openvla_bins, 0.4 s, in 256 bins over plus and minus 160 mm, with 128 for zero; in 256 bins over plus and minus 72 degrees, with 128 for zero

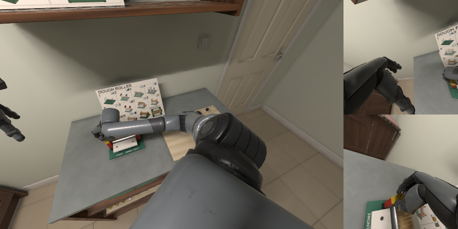R -378 139 660, 0 69 73, -97 -18 17, 16, tips 16 32 123, 25 64 124, 6 64 124, -13 40 60. L -476 37 347, 0 68 73, 80 44 -41, 96, tips 17 13 122, 29 -106 123, 6 -107 125, -18 -107 121. Base. Head -53 47. Camera 710, 0 -68 -73

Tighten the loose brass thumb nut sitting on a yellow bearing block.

126 128 128 127 186 191 2 128 128 128 128 128 128 128 128 128 128 129 127 128 128 128 128 128 128 255 128 128 128 128 128 128 128 128 128 128 128 128 128 128 128 128 128
